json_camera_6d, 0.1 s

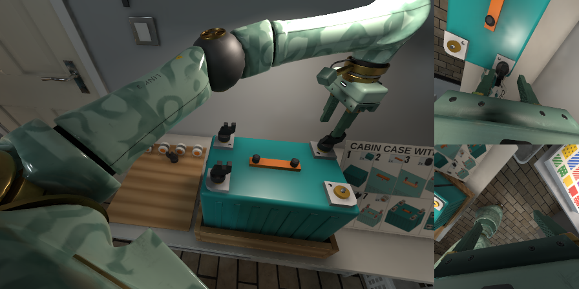R 515 127 47, 0 71 71, 79 44 -43, 110. L 285 -50 435, 1 71 70, -6 -70 71, 48. Base. Head 38 45. Camera 624, 0 -71 -71
{"right": {"position": [0.515, 0.127, 0.047], "rotation": [0.615, -0.558, 0.557, 0.789, 0.435, -0.434], "gripper": 0.110}, "left": {"position": [0.285, -0.050, 0.435], "rotation": [-0.998, 0.048, -0.036, -0.059, -0.703, 0.708], "gripper": 0.048}, "base": [0.000, 0.000, 0.000], "head": [0.662, 0.786]}

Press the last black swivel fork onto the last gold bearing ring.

{"right": {"position": [0.514, 0.126, 0.048], "rotation": [0.615, -0.558, 0.557, 0.789, 0.434, -0.435], "gripper": 0.110}, "left": {"position": [0.242, -0.070, 0.465], "rotation": [-0.994, 0.078, -0.080, -0.112, -0.700, 0.705], "gripper": 0.048}, "base": [0.000, 0.000, 0.000], "head": [0.662, 0.786]}
